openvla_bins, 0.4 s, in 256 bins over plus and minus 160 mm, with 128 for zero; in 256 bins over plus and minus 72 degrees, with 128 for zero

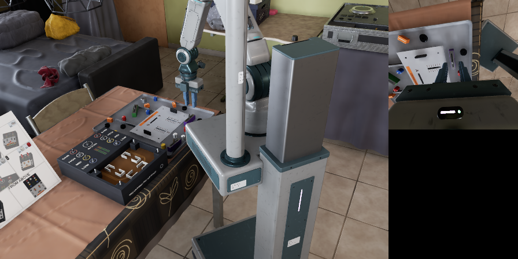R -15 -112 1497, 6 83 56, 83 27 -49, 27. Base. Camera 842, -6 -83 -56

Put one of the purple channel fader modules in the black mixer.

119 132 124 128 127 127 62 128 128 128
